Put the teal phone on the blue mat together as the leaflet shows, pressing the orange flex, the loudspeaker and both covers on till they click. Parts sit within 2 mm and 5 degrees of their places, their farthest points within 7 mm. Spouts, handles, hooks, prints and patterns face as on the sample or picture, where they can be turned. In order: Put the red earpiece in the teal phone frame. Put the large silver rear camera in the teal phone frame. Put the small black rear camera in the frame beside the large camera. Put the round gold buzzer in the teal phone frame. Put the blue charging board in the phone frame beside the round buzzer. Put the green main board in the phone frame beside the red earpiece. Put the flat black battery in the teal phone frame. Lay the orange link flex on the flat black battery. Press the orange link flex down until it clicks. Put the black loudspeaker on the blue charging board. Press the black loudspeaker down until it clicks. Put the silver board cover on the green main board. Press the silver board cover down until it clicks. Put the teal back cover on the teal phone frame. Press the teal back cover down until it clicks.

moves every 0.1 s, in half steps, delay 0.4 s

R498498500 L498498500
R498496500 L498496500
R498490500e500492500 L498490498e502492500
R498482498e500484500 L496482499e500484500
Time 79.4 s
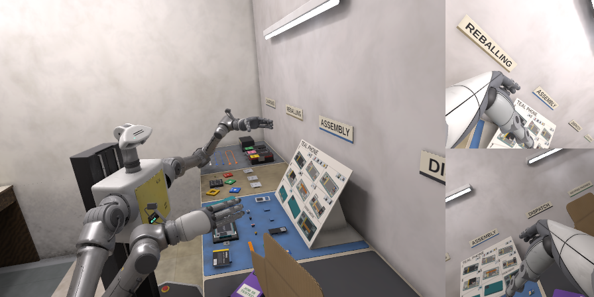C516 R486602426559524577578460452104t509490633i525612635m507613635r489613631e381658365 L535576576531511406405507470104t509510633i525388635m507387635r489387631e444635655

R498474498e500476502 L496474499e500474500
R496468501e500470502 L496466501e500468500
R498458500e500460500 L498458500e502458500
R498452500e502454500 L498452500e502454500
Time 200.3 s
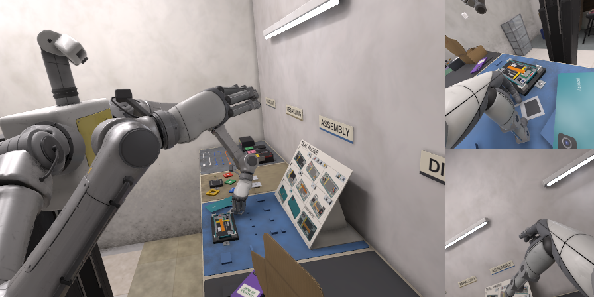C516 R498523389535524590588460476104t509490633i525612635m507613635r489613631e413579302 L495660519487599504533500594023t514483623i519434626m506453580r489456571e464547566

L497504505i501508498
L497496505
L495486504i501508498
L493466496500496500500t501493500i501505497m500500499
L488450489500490500500t501489499i501508495m501500497r500500497
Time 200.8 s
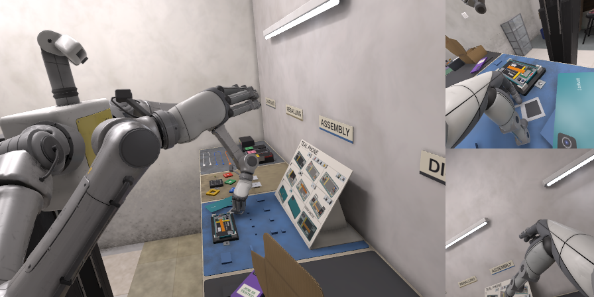C516 R498523389535524590588460476104t509490633i525612635m507613635r489613631e413579302 L495660519487599504533500594024t514485622i519436626m506453580r489456571e464547566

L474452472500478500500t501489499
L460468457499466502500t501490499m500500496r500500497
L453484449497462501500t501490499m500500497r500500497
L452494451497462501500
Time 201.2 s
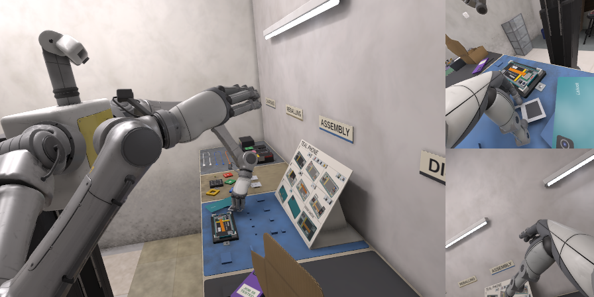C516 R498523390535524590588460476104t509490633i525612635m507613635r489613631e413579302 L494654519487599504530500595024t514485623i519438625m507453579r489456571e462542569

L454506454498464499500m500500497r500500497
L460514460498468499500
L473518474498480499500m500500497r500499497
L490518490500490500500m500500497
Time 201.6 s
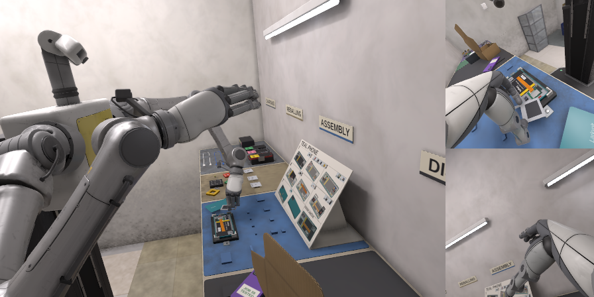C516 R498523390535524590588460476104t509490633i525612635m507613635r489613631e413579302 L485650509485599500505500600023t514485623i519438625m507453575r489456567e456538574

L496512498
Lm500499498r500499498
hold
hold
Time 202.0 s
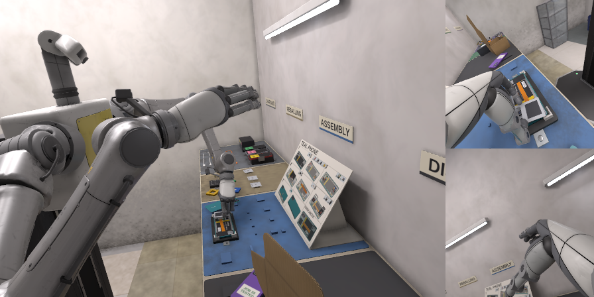C516 R498523390535524590588460476104t509490633i525612635m507613635r489613631e413579302 L480653503486599498489500599024t514485623i519438625m507453572r489456563e454541576

hold
hold
hold
L500500500498488499500
L503502499498476499500
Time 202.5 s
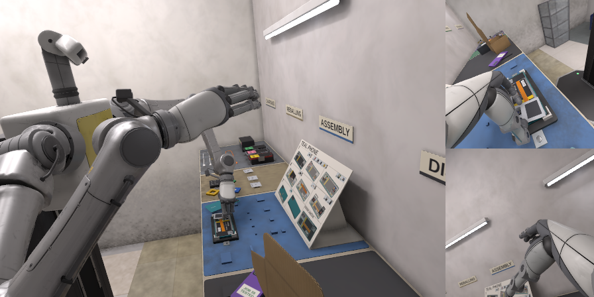C516 R498523390535524590588460476104t509490633i525612635m507613635r489613631e413579302 L480654503486599498489500599024t514485623i519438625m507452570r489455562e454542576

L500504500498482499500
L500504500
L498506499
Li501508496
L498502499t500492500i500501499m500500502r500500502
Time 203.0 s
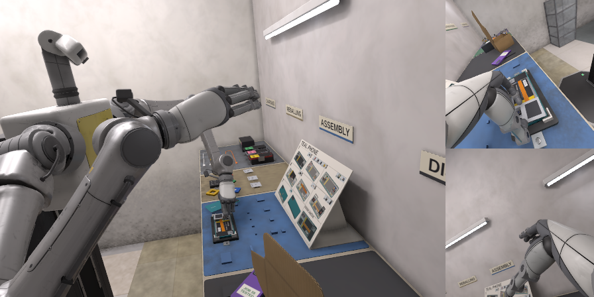C516 R498523390535524590588460476104t509490633i525612635m507613635r489613631e413579302 L481654503486599496478501598024t514485623i519438625m507452570r489455562e451543579

L497500501501498498500t500497503i499486503m500502504r500501506
Lt499504505i498476504m500501509
L498500499500500500500t499503504i498474504r500501506
Lt499505503i499485501m500499506r500501505
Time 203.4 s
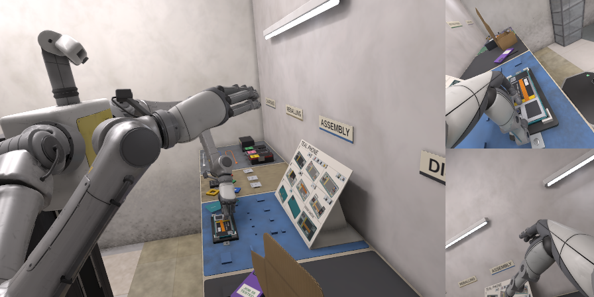C516 R498523390535524590588460476104t509490633i525612635m507613635r489613631e413579302 L481656503486599495478502598024t514485623i519438625m507452570r489455562e451544578

Lt499505501
Lt499505501
Lt499508500
Lt499509499i500501500
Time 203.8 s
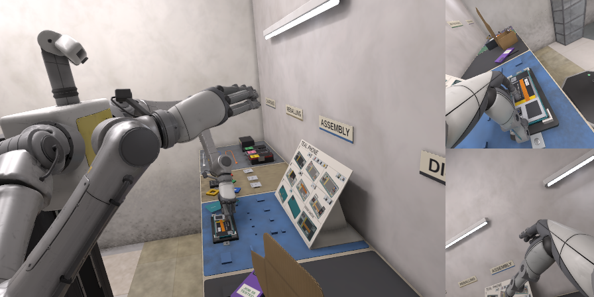C516 R497523390535524590588460476104t509490633i525612635m507613635r489613631e413579302 L481655502487599496477501597035t514484627i517414629m507453578r489456568e451543578

Lt499510500
hold
L497500505t498510500
L497496505t500502499i500502498
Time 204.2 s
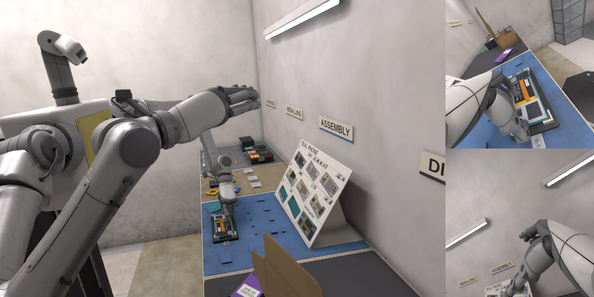C516 R498523390535524590588460476104t509490633i525612635m507613635r489613631e413579302 L481655502487599496477501597038t513486626i516411629m507453580r489457571e451543578

L497492505t501494497i500505495
L495490504497504501500t503485497i500508495
L490492510496512507500t503484498i501509497
L487500516496520511500t502490499i501510499
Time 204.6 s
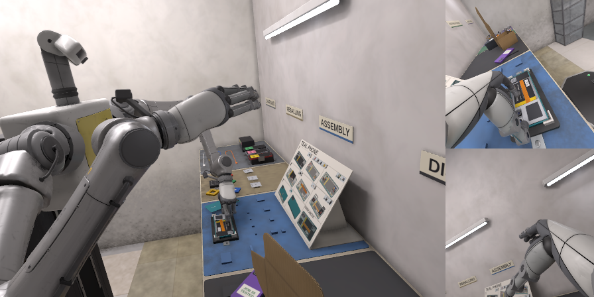C516 R498523389535524590588460476104t509490633i525612635m507613635r489613631e413579302 L481655502487599496477501597041t513490626i516412629m507453580r489457571e451543578

L488504514497518510500t501495499i501505500
L492506510497512505500i500505500
L495504504t500498500i500505500
Lt500498500
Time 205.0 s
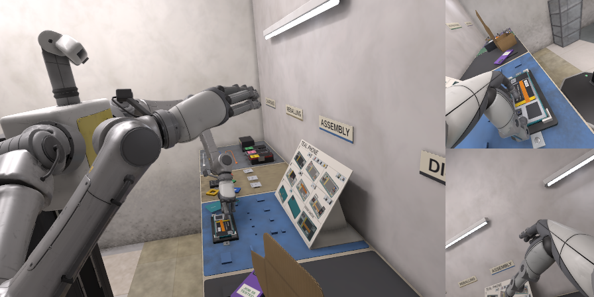C516 R498523390535524590588460476104t509490633i525612635m507613635r489613631e413579302 L480653504483598495483502598023t515477623i517422624m507453580r489457571e452542578

Lt501496500
Lt500499500
Lt500496499i501504498m500500498r500500498
Lt500498500i500500499m499500500r500500501
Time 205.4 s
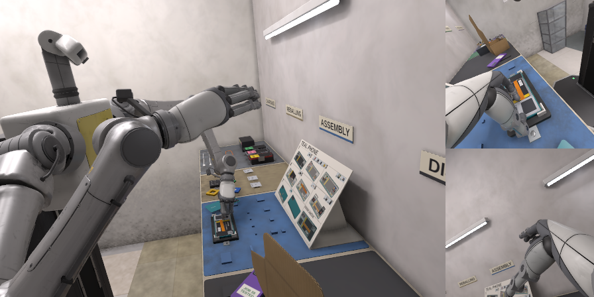C516 R498523390535524590588460476104t509490633i525612635m507613635r489613631e413579302 L478655506480598495490503599017t516473622i518429624m507453580r489457571e452543577

Li500502499r500500499
L497500501i499498501m500500501r500500501
L497504501t500499500
L497508501
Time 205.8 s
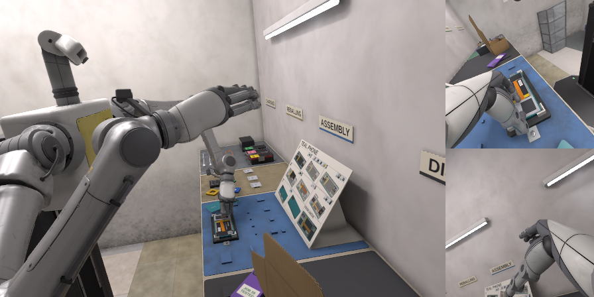C516 R498523390535524590588460476104t509490633i525612635m507613635r489613631e413579302 L478655506480598495490503599011t516469622i518431623m506453580r489457571e452543577

L498508499
L498506499
L497506501500498500500
Lt500500501
L497508501
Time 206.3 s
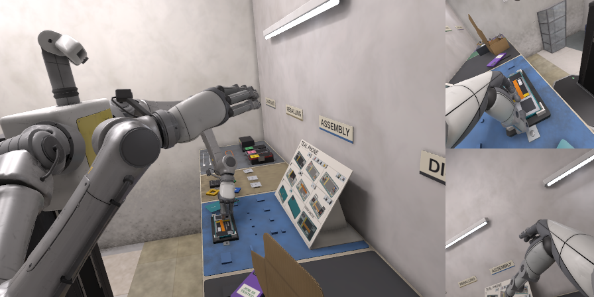C516 R498523390535524590588460476104t509490633i525612635m507613635r489613631e413579302 L478656506480598495490503599011t517468622i518430623m507453580r489457571e452544577

L497510501
L497516501t500497500i500503499m500500499r500500499
L497522501t500496500i501505499m500500496r500500497
L497526501t500496500
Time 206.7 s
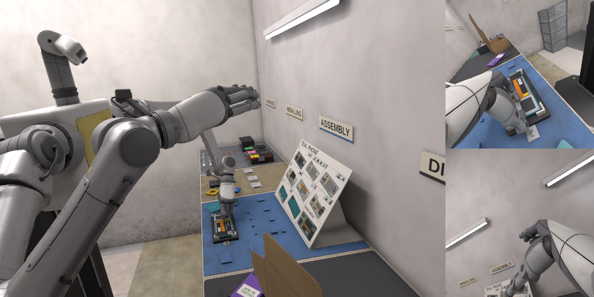C516 R498523390535524590588460476104t509490633i525612635m507613635r489613631e413579302 L478656505480598495489503599011t517468621i518430623m507453580r489457571e452544577

L496528503t500496501m500500497r500500497
L498528504t500496501i500504500m500500497r500500497
hold
L498528504499500502500m500500497r500500497
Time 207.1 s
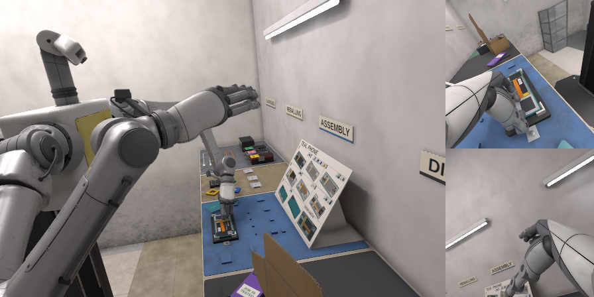C516 R497523389535524590588459476104t509490633i525612635m507613635r489613631e413579302 L478657505480598495489503599011t517469620i518430622m507453577r489457569e452545577

Lm500500497r500499497
L498526504
L498518504t500495502m500500497r500499498
L497508505
L497488505m500499498r500499498
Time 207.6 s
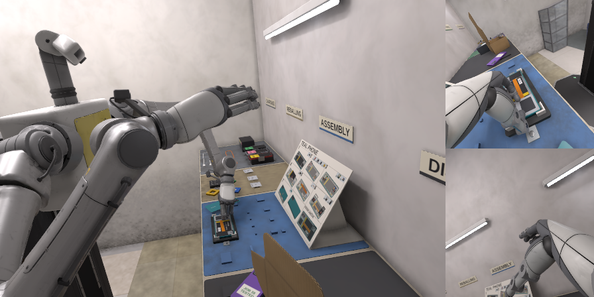C516 R497523389535524591588459476104t509490633i525612635m507613635r489613631e414579303 L478657505480598495488503599012t517469619i518431621m507453573r489456565e453545577

L496466511500498500500t500497501r500499499
L494450536500488500500t499504502i500496503m500500502r500500501
L494450565501478498500t497514506i498484507m500501507r500501506
L494466590501470498500t496521508i498479508m500501509
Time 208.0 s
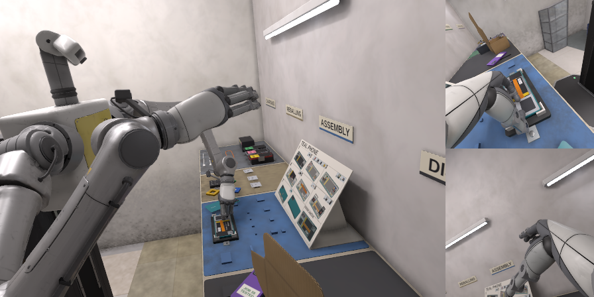C516 R498524390535524590588460476104t509490633i525612635m507613635r489613631e414579302 L479656506480598495489503599007t517466621i518433622m507452570r489455562e452544577

L496482603503466499500t496519506i498481506m500501508r500501506
L498500604503466499500t497515503r500501505
L498514595503468499500t499506501
L498524574503476499500
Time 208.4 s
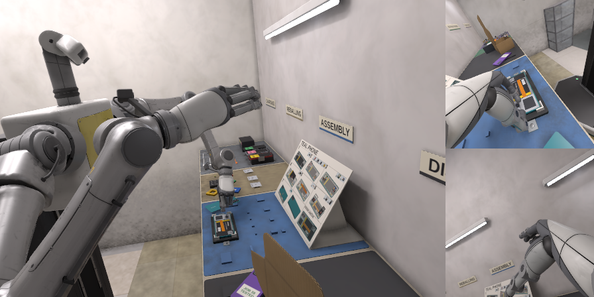C516 R497523390535524590588460476104t509490633i525612635m507613635r489613631e413579302 L478647518481598493475502597024t515477627i517420629m507453575r489456567e441536586

L498528554504482497500
L497526530502490496500t500499500
L496522511501496498500
L497512501500498500500
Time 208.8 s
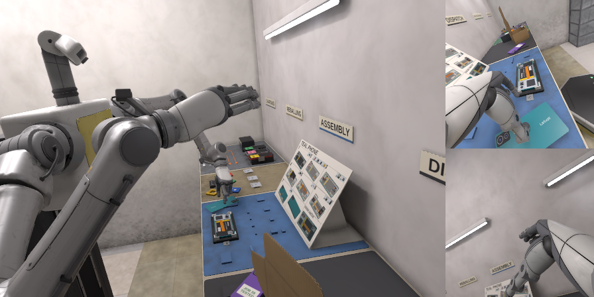C516 R498523390535524590588460476104t509490633i525612635m507613635r489613631e414579302 L478648536483598491456501590042t512490630i516410631m507453580r489457571e428535592

hold
hold
hold
hold
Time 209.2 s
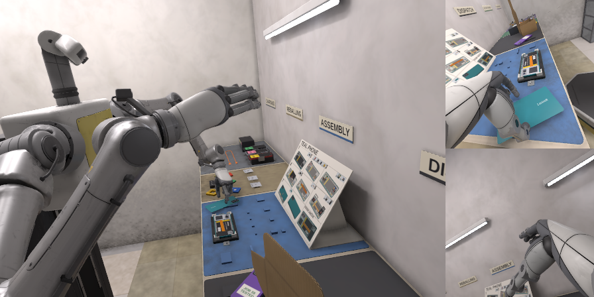C516 R498523390535524590588460476104t509490633i525612635m507613635r489613631e414579302 L478654541485598490450501587041t513489630i516410631m507453580r489457571e426539593

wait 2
L495506497
L493512496503502499500
L494516499
L496516500
hold
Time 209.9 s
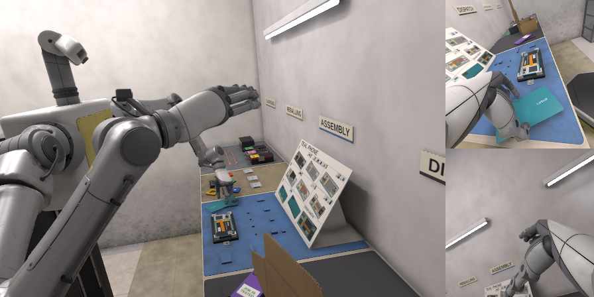C516 R498523390535524590588460476104t509490633i525612635m507613635r489613631e414579302 L478654541485598490449501586041t513488630i516410631m507453580r489457571e426539593

L496504498
hold
L498504499500500500500t500499498i500501498
Lt501496495i500505495
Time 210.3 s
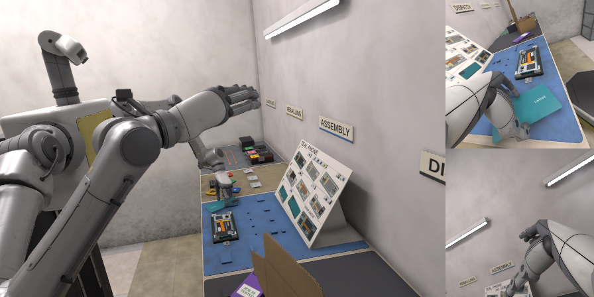C516 R498523390535524590588460476104t509490633i525612635m507613635r489613631e414579302 L477657541485599491450500587041t512489630i516410631m507453580r489457571e426541593

hold
Lt501495495i500503498
Lt500497500i500504501
Lt500494501i501508500m500500499r500500498
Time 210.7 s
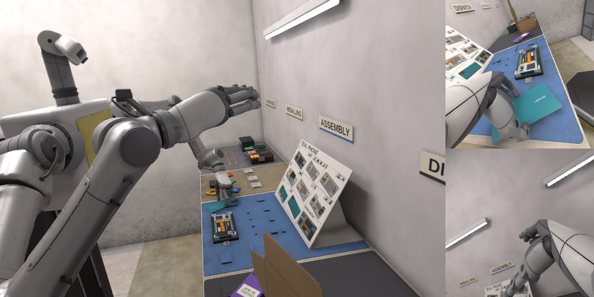C516 R498523390535524590588460476104t509490633i525612635m507613635r489613631e414579302 L477657541485599491450500587040t513488629i516411629m507453580r489457571e426541593

Lt500491501i501513499m500500496r500500497
Lt501490500r500500497
Lt501490499m500500496r500500497
Lt501490499m500500497r500500497
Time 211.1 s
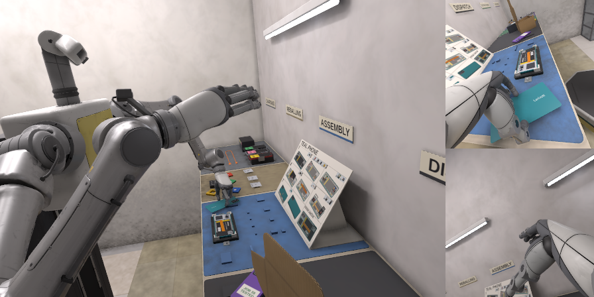C516 R498523390535524590588460476104t509490633i525612635m507613635r489613631e414579302 L477657541485599491450500587039t513487626i516411628m507453580r489457571e426541593

hold
Lt501490499m500500497r500500497
hold
L497498501t501490498m500500497r500499497
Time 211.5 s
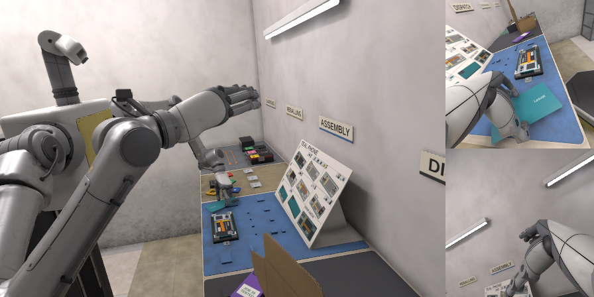C516 R498523390535524590588460476104t509490633i525612635m507613635r489613631e413579302 L477657541485599491450500587038t513487628i516411628m507453574r489457567e426541593

L497492501t501490498m500500497r500499497
L496480498
L499464490500494500500t501490499m500499498r500499498
L498452478500486500500
L499450461500474500500
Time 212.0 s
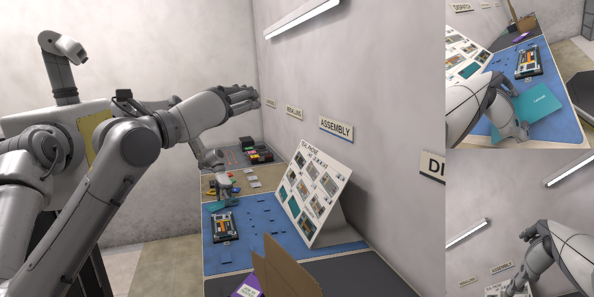C516 R498523390535524590588460476104t509490633i525612635m507613635r489613631e413579302 L477657541485598492450500587038t513486627i516411628m507453571r489456563e426541593

L501458448500466500500t501490499m500499499r500498499
L501468441498462499500
L501478441498460499500
L500484443500460500500
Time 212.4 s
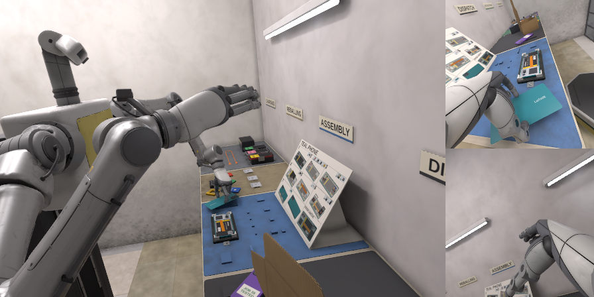C516 R498523390535524590588460476104t509490633i525612635m507613635r489613631e414579302 L477650538486599491444500583039t513487628i516412628m507452569r489455561e423535594

L498488442500462500500
L499492440499462497500
L501496441499462497500
L500498443499460497500
